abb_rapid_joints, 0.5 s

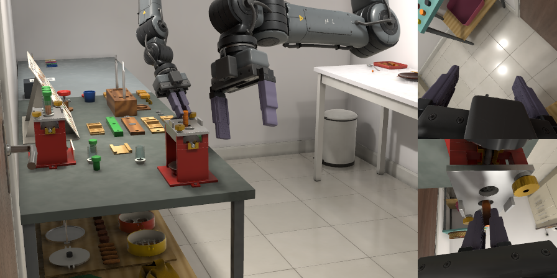R joints 48 62 -113 105 -10 9 27, 258 -177 186, 1 71 -70, -100 2 0, 14. L joints 12 26 -1 92 3 -92 10, 527 493 329, 18 44 -88, 29 -88 -37, 94. Torso joints 708. Base. Camera 1136 1326 593, -52 -81 -27, -84 54 0
T_ROB_R: MoveAbsJ [47.9,61.9,-113.2,105.0,-10.0,8.7,26.8], vmax, fine, tool0;
T_ROB_R: g_MoveTo 13.8;
T_ROB_L: MoveAbsJ [11.6,26.0,-0.9,91.7,3.5,-91.9,9.7], vmax, fine, tool0;
T_ROB_L: g_MoveTo 94.0;
Set_torso [707.9];
Set_base [0.0,0.0,0.0];

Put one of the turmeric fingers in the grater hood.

T_ROB_R: MoveAbsJ [46.7,60.5,-113.1,102.9,-9.2,9.3,26.5], vmax, fine, tool0;
T_ROB_R: g_MoveTo 10.2;
Set_base [0.0,-0.1,0.0];
